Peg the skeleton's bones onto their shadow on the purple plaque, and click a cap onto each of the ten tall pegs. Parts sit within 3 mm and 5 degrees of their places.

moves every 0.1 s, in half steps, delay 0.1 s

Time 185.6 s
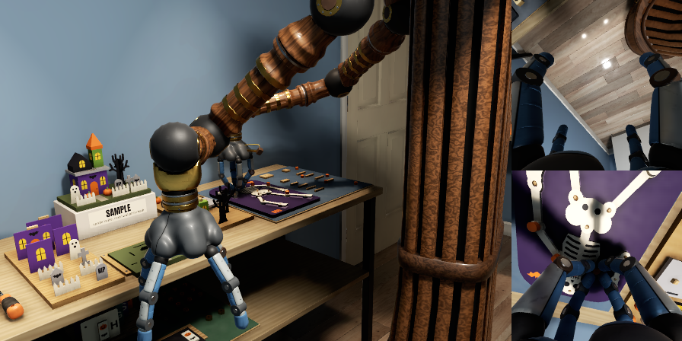C515 R477629674500600500403500474018t500481678i519499678m500518678r481500678e578536687 L466609432500600500554500584195t500610679i610500679m500390679r390500679e469553533

R503492499t500504501i497501501r503500501
R503488499m500496501
R502488501t500506500i495500500m500494500r505500500
Rt500506499i495500500m500494499r505500500
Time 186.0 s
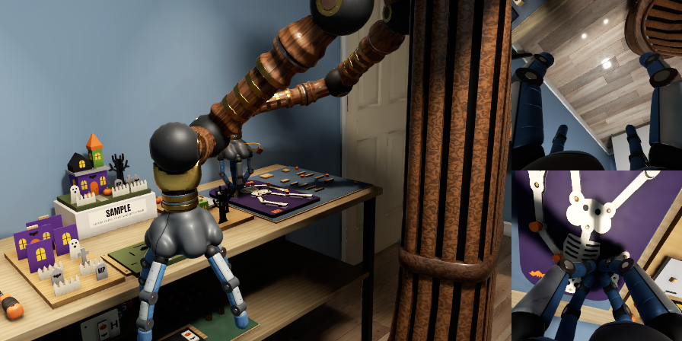C515 R477627674500600500403500474010t500485680i516500679m500515680r484500679e579536688 L466609432500600500554500584195t500610679i610500679m500390679r390500679e469553533

R503498499t500501499i495500500m500493499r505500500
R503504499i494500500m500499499r505500500
R503510499t500503499i498500499m500497499r502500499
R503516499t500507497i494501496m500494496r506501496
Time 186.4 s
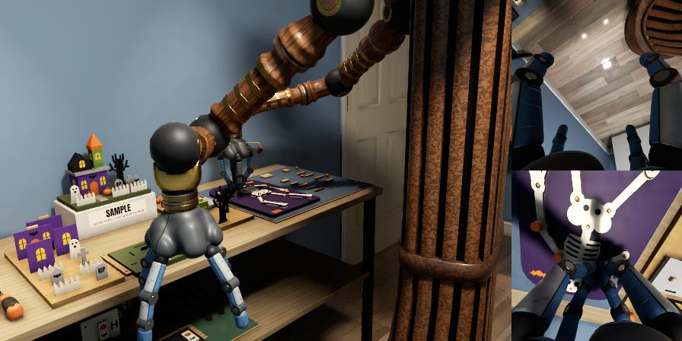C515 R477627674500600500403500474006t500486679i513499680m500512679r487499680e579536688 L466609432500600500554500584195t500610679i610500679m500390679r390500679e469553533

R503522499t500508497i492501494m500491495r508501494
R503526499
R503528499r508501496
Ri492500496
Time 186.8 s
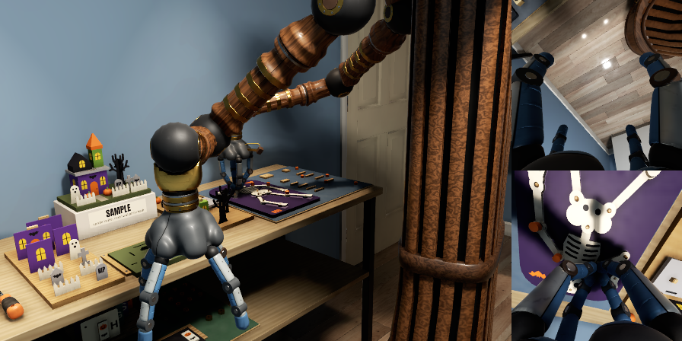C515 R477628674500600500403500474004t500488679i513500678m500512679r488500678e578536687 L466609431500600500554500584195t500610679i610500679m500390679r390500679e469553534

hold
hold
R503512499t500505498i494500497m500494497r506500497
R503498499t500502499i498500499m500498499r502500499
R504484501t500499500i501500500m500501500r499500500e500488506
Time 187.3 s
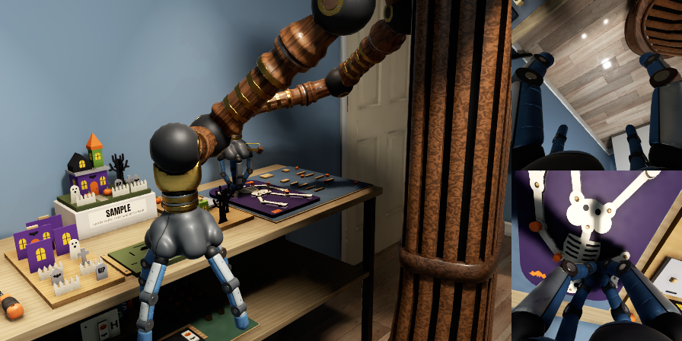C515 R477627674500600500403500474005t500487680i513500679m500512679r488499679e578536687 L465609432500600500554500584195t500610679i610500679m500390679r390500679e469553534

R508472507t500499500m500501500
R525470530500504500500t500495500i504500500m500505500r496500500
R547476559500508500500t500491500i508500500m500509500r492500500
R562486583499510502500e560490521
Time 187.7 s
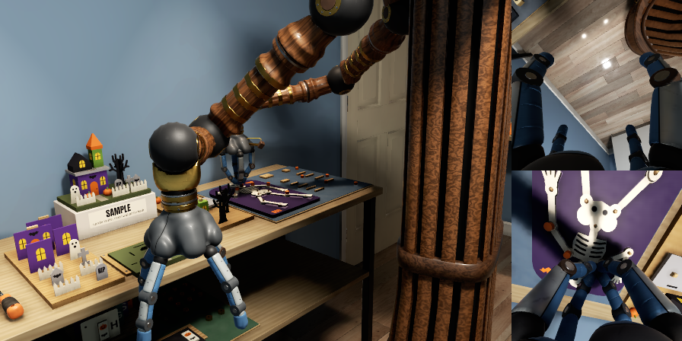C515 R483622683500600500403500478018t500480679i518500678m500518678r482499679e585533691 L466609431500600500554500584195t500610679i610500679m500390679r390500679e469553533

R570492595500512500500e565488521
R573496600498514499500t500499499e562490518
R573498600498514499500e559492512
R573498600500512500500e555490511
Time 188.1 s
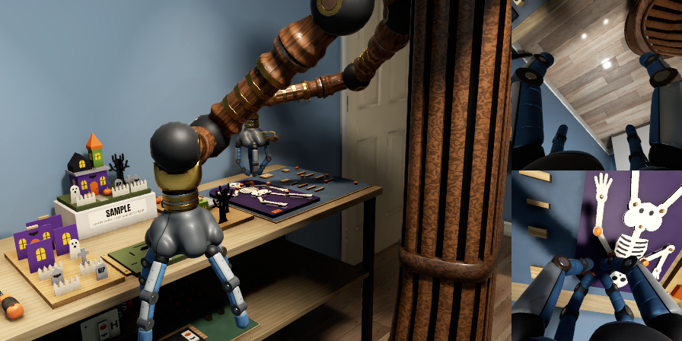C515 R497621702500600499401500486024t500478679i522500679m500521679r479499679e600531695 L466609432500600500554500584195t500610679i610500679m500390679r390500679e469553533

R572498597502512501500e550488509
R571498599503512499500e542490506
R571498599501512498500e537490504
R572500597500514500500e532490505
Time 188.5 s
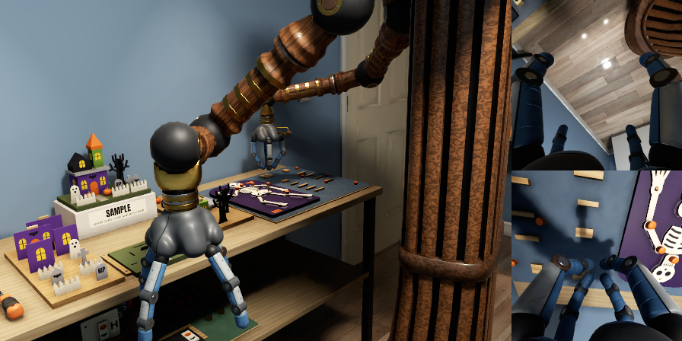C515 R513621724500600499400500495024t500478678i522500679m500521679r479499679e612529696 L466609432500600500554500584195t500610679i610500679m500390679r390500679e469553533

R572502597502514501500e528490504
R572502597503512499500e520492503
R570504595501512498500e509492503
R563506586500510500500e503494503
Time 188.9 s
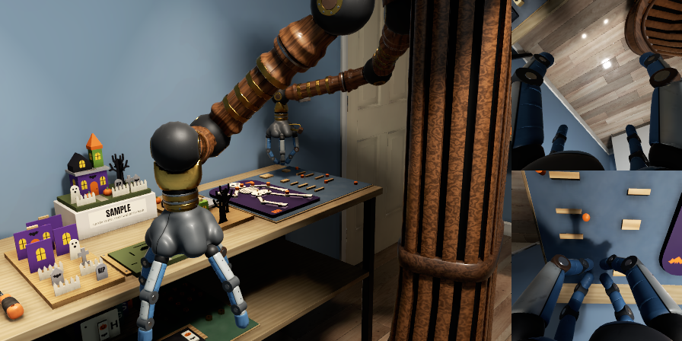C515 R529622746500600499400500505024t500478678i522500679m500521679r479499679e618527697 L466609432500600500554500584195t500610679i610500679m500390679r390500679e469553533

R554506574502510501500e499494502
R543506558503508499500
R533504544503506499500
R524504530502504501500
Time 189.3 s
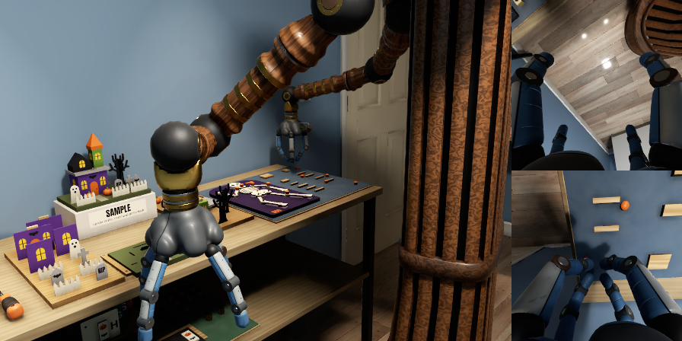C515 R539624760500600499401500511024t500478678i522500679m500521679r479499679e618526697 L466609432500600500554500584195t500610679i610500679m500390679r390500679e469553533

R516504521502504501500
R511504510
R505504504
hold
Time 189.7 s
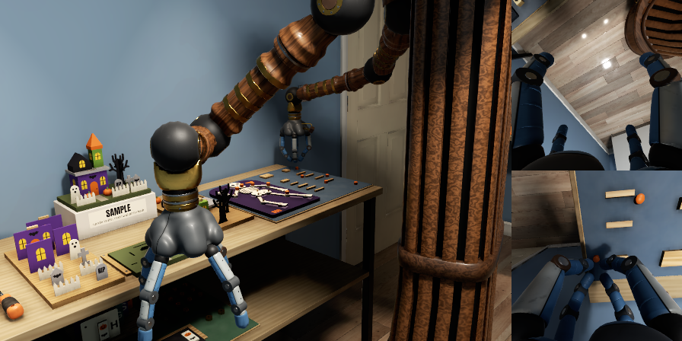C515 R541626763500600499401500513024t500478678i522500679m500521679r479499679e617526697 L466609432500600500554500584195t500610679i610500679m500390679r390500679e469553533

R501498498
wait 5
R499496496
hold
hold
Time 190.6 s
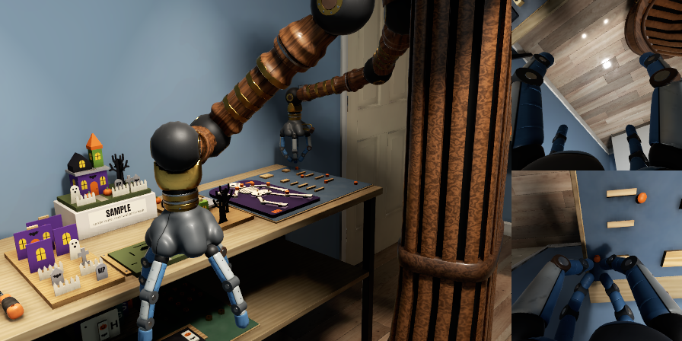C515 R541626763500600500401500513024t500478678i522500679m500521679r479499679e617526697 L466609432500600500554500584195t500610679i610500679m500390679r390500679e469553533

hold
R503506491
R507518486
R507526487
R505526493
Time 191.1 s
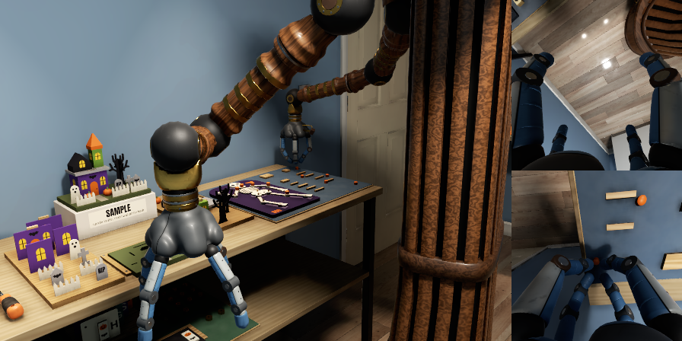C515 R542629762500600500401500513024t500478678i522500679m500521679r479499679e618529696 L466609432500600500554500584195t500610679i610500679m500390679r390500679e469553533

R502524494
R501520496
R501512496e487500502
R501504496
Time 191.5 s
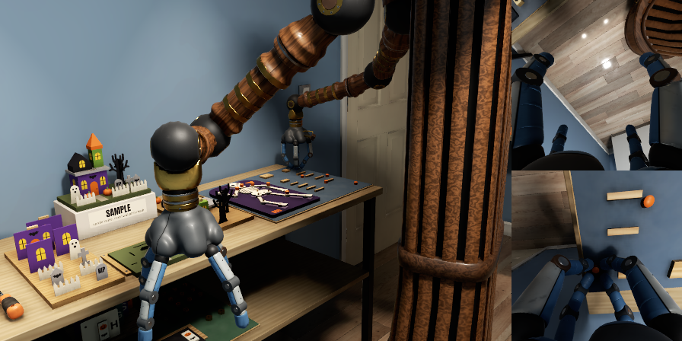C515 R542634761500600500401500513023t500478678i522499679m500521679r479499679e617530695 L466609432500600500554500584195t500610679i610500679m500390679r390500679e469553534

R501502496r499501500
Ri500501500
Rt500504500i495500500m500495500r505501500
Rr504500500
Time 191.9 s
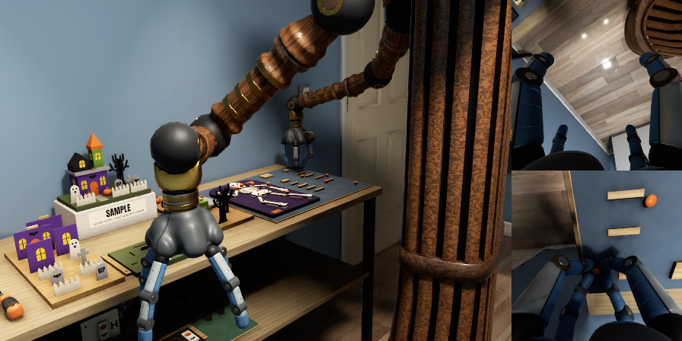C515 R542634761500600500401500513021t500480679i520499679m500520679r480500679e617530695 L466609432500600500554500584195t500610679i610500679m500390679r390500679e469553534

Rt500504500m500495500r505500500
R503504497t500504501i495501500m500494500r505500500
Rt500504500
Rt500502498i495500497m500494497r504500497
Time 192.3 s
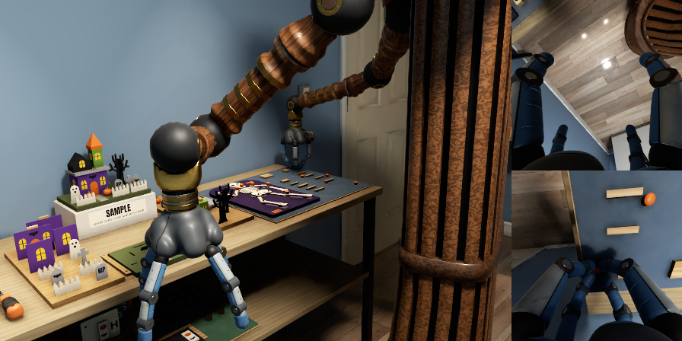C515 R541634761499600500401499513014t500484679i516500680m500517680r484500680e617530695 L466609432500600500554500584195t500610679i610500679m500390679r390500679e469553534

Rt500504496i491500494m500490494r508500494
Rt500506496i489499493m500488493r511500493
Rm500490494
Rm500491495
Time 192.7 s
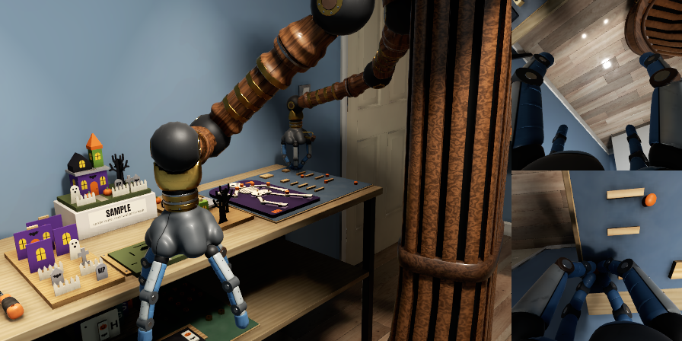C515 R542634761499600500401499513010t500485677i515500678m500515678r485500678e617530695 L466609432500600500554500584195t500610679i610500679m500390679r390500679e469553534

Rt500505497
hold
hold
R503488497
R504472495
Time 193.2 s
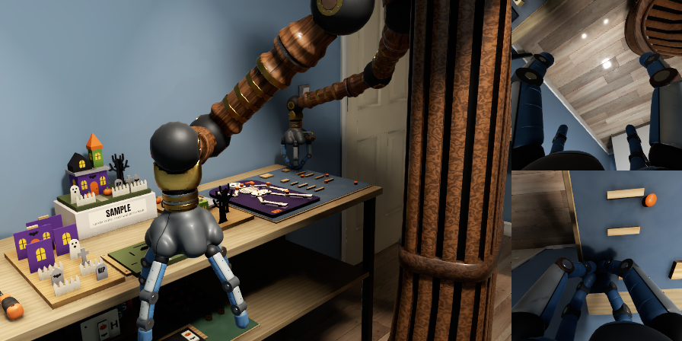C515 R542634761500600500401500513010t500485677i515499678m500515678r485500678e617530695 L466609432500600500554500584195t500610679i610500679m500390679r390500679e469553534

R496456486500498500500
R492450469500496500500
R480454438500490500500
R468462410500486500500r510499494e525492500
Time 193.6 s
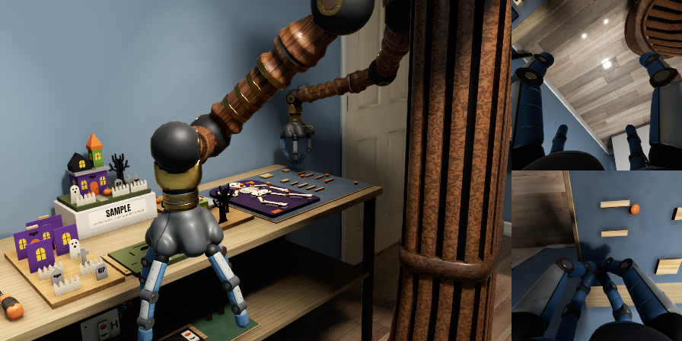C515 R539624752500600500400499508010t500485677i515499678m500515678r485500678e623528696 L466609432500600500554500584195t500610679i610500679m500390679r390500679e469553534

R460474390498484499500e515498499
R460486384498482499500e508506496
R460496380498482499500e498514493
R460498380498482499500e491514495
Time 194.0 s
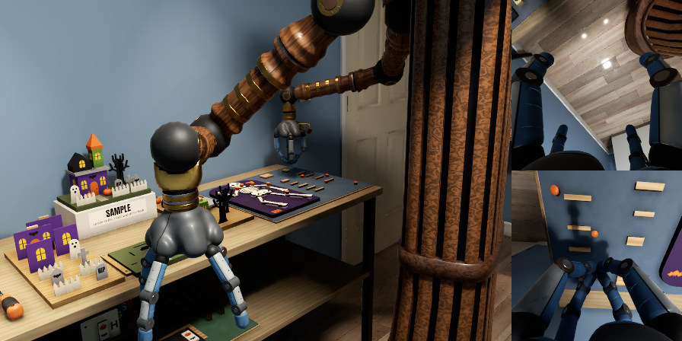C515 R530621727500600501400500495010t500485677i515499678m500515678r485500677e627528695 L466609432500600500554500584195t500610679i610500679m500390679r390500679e469553534

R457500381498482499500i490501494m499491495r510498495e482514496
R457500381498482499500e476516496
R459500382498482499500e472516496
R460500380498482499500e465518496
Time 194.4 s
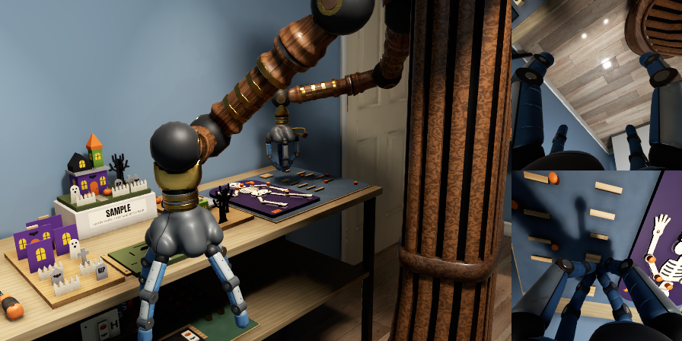C515 R520621702500600500402500481004t500487676i511500675m499511676r489499676e624531694 L466609432500600500554500584195t500610679i610500679m500390679r390500679e469553534

R459502382500482500500i494500497m500494496r506501496e460518494
R460504386499482502500e453518494
R471504413497486501500t500499503i503500503m501503503r497501503
R487502457t500498501i502501501m501501501r499501501
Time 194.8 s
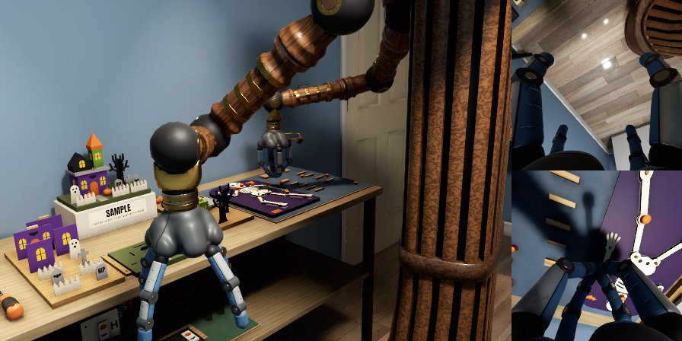C515 R513622682500600500404500470006t500487677i511499676m500512676r488499676e616535693 L466609432500600500554500584195t500610679i610500679m500390679r390500679e469553534

Rt500497502i504501503m500504503r496501503
Rt500500501i501500500m500501500r499500500
R503498503500500500500t500501500
R506496513t500492501i509500501m500509501r491500501
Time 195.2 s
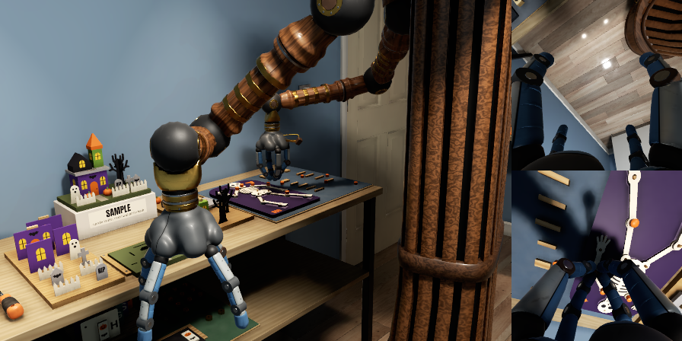C515 R513622681500600500405500470009t500485679i514500678m500514678r486500678e616535693 L466609432500600500554500584195t500610679i610500679m500390679r390500679e469553534

R513494530t500478501i523500502m500523502r477500502
R521490554t500474500i529500501m500529501r471500501
R528486569t500479499
R530486576
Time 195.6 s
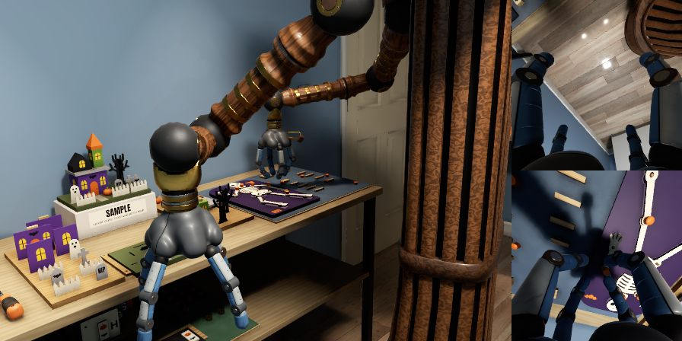C515 R517621692500600500405500470061t500459679i540500679m500540679r460500679e620533694 L466609432500600500554500584195t500610679i610500679m500390679r390500679e469553534

R528488571t500496500i505500500e518476510
R522488559
R518490545
R514492533
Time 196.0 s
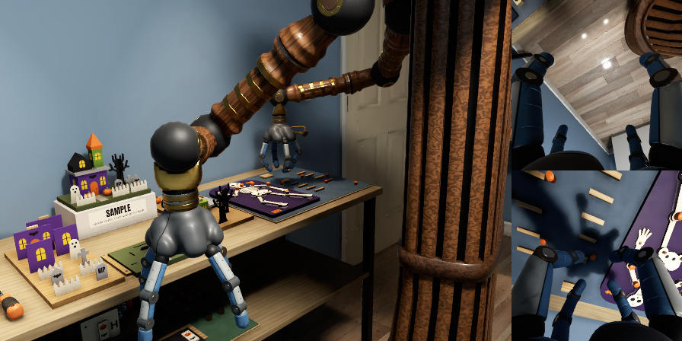C515 R522619705500600500405500470070t500455679i544500679m500545679r456500679e624529695 L466609432500600500554500584195t500610679i610500679m500390679r390500679e469553534

R509494522
R506496513
R504498506
hold
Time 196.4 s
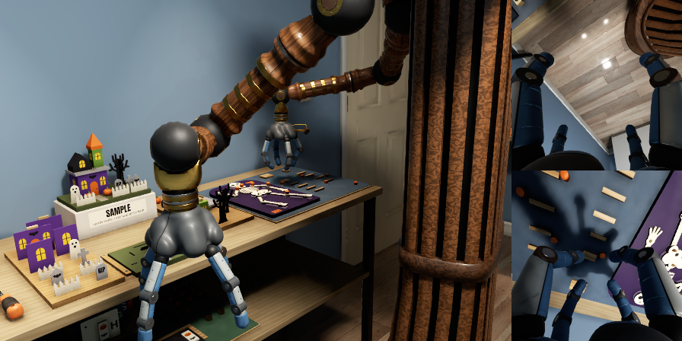C515 R523618709500600500405500470070t500455679i544500679m500545679r455500679e625528696 L466609432500600500554500584195t500610679i610500679m500390679r390500679e469553534

hold
hold
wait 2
R500500494500490500500t500504500i496500500m500496500r504500500
R500504489500480500500t500509500i491500500m500490500r510500500
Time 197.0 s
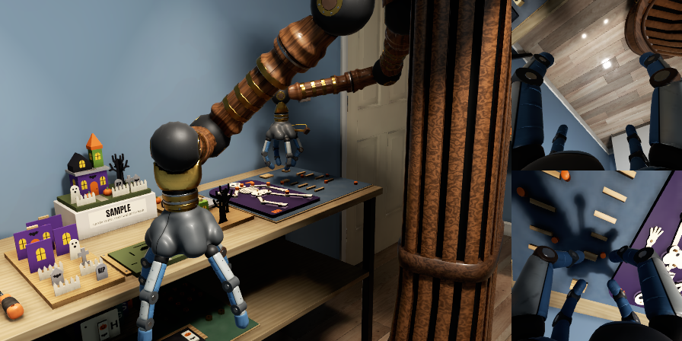C515 R523618709500600500406500465065t500458679i543500679m500543679r457500679e625528696 L466609432500600500554500584195t500610679i610500679m500390679r390500679e469553534

R498506487500472500500t500512500i488500500m500487500r512500500
R497508484500468500500t500512500i488500500m500487500r513500500
R497510484500468500500t500512500i487500500m500487500r513500500e485492505
R499516485500470500500t500511500i488500500m500488500r512500500e488492504
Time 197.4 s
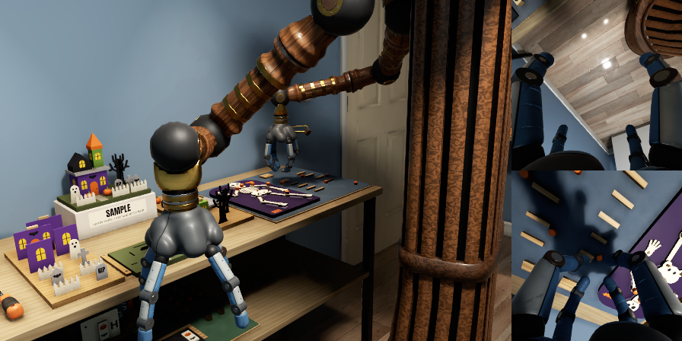C515 R522620706500600500415500447038t500471679i530500679m500529680r471500680e624526696 L466609432500600500554500584195t500610679i610500679m500390679r390500679e469553534

R500522489500480500500t500503499i494500498m500494498r506500498
R499526496t500502500i498500499m500497499r503500499
R501526498500498500500t500501500i498500499m500497499r503500499
R501526496t500505499i494500498m500493498r507500498
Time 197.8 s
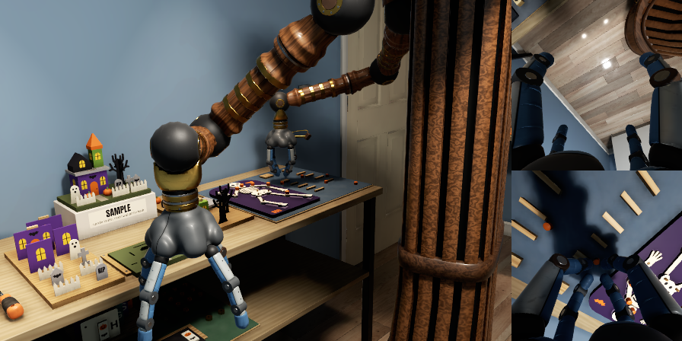C515 R522626705500600500421500439026t500477679i523500678m500522679r478500678e622528696 L466609432500600500554500584195t500610679i610500679m500390679r390500679e469553534

R501526496t500502500i498500501m500499500r501500500
R501526498t500502499i498500499m500497499r502500499
R501524498t500500501i501500501m500503501r498500501
R503520499m500502501
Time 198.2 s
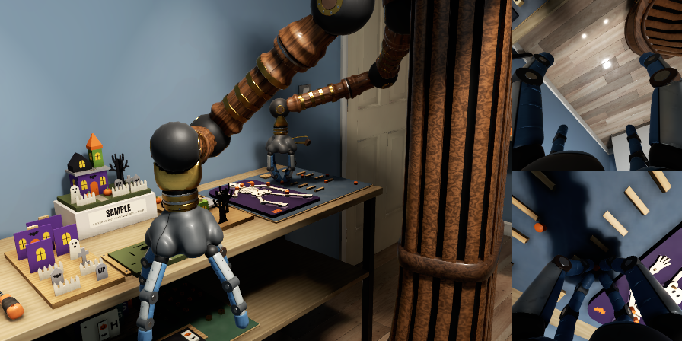C515 R522632705500600499421500439020t500480678i520500678m500519678r481500678e621531694 L466609432500600500554500584195t500610679i610500679m500390679r390500679e469553534

R503514499
R501508498i500500501
Rt500499500
Rt500498500
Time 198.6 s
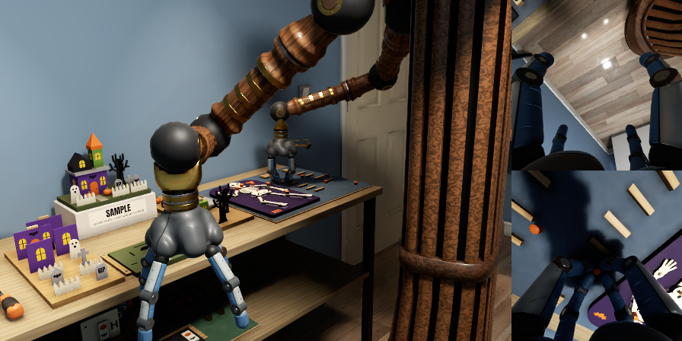C515 R522634705500600500421500439021t500480679i521500679m500521678r480500678e621532694 L466609432500600500554500584195t500610679i610500679m500390679r390500679e469553534

Rt500502500i498500500m500498500r502500500
Rt500504500i495500500m500496500r504500500
hold
Rt500505500i494500500m500495500r504500500
Rt500501500i497501499m500499500r501500500
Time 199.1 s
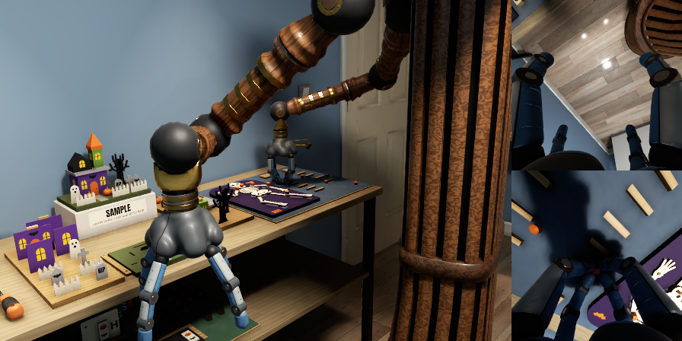C515 R522634704501600499421500439014t500484679i519499680m500517679r483500678e621532694 L466609432500600500554500584195t500610679i610500679m500390679r390500679e469553534

Rt500504498i492501496m500494497r506500497
Rt500506496i488501493m500490494r510500495
Rt500507496i489500494m500489494r510500494
R501502498501500503500i491500495
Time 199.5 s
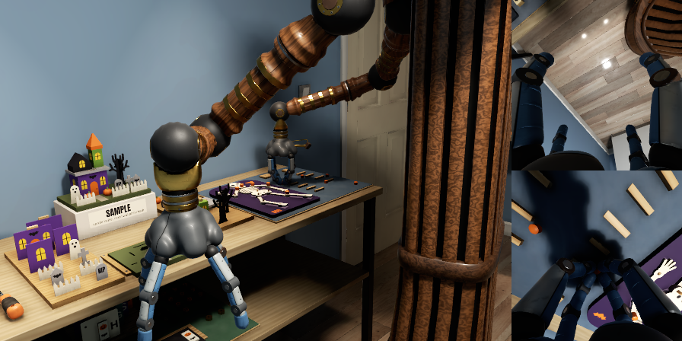C515 R522634705501600499421500439010t500485678i515500678m500515678r486500678e621532694 L466609432500600500554500584195t500610679i610500679m500390679r390500679e469553534

hold
Rr508500496
hold
hold
R501488498
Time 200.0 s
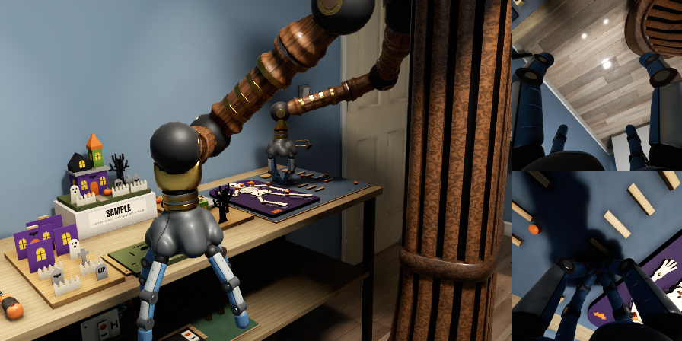C515 R522634705500600500421500439010t500485678i515500678m500515678r486500677e621532694 L466609432500600500554500584195t500610679i610500679m500390679r390500679e469553534

R501474498
R498458493
R496450482e495476513
R484450454i492499496m499491495r509500495
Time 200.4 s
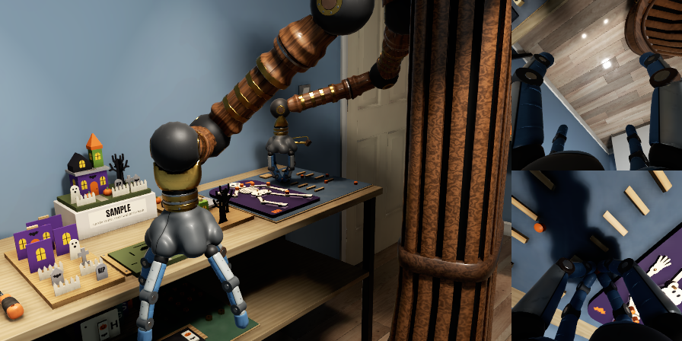C515 R522628704500600500421500439010t500485678i515500678m500515678r486500677e623529696 L466609432500600500554500584195t500610679i610500679m500390679r390500679e469553534

R472456424
R463474400
R461492393e451518495
R466504399e448520492
